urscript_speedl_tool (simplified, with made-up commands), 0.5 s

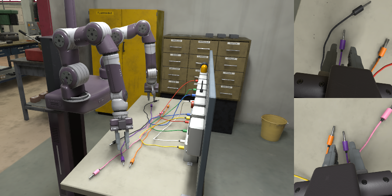R -92 522 794, 11 91 -40, -97 0 -24, 27. L 44 522 1406, 3 92 39, 100 -1 -6, 27. Base. Camera 591, 1 35 94, 100 -2 0

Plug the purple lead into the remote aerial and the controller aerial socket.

right: speedl(in_tool([-0.027, 0.004, 0.045, -0.02, -0.01, 0.04]), a=5)
right: rq_move(181)
left: speedl(in_tool([-0.014, 0.002, 0.051, 0.01, 0.00, -0.06]), a=5)
left: rq_move(182)
set_base([0.000, 0.000, 0.000])
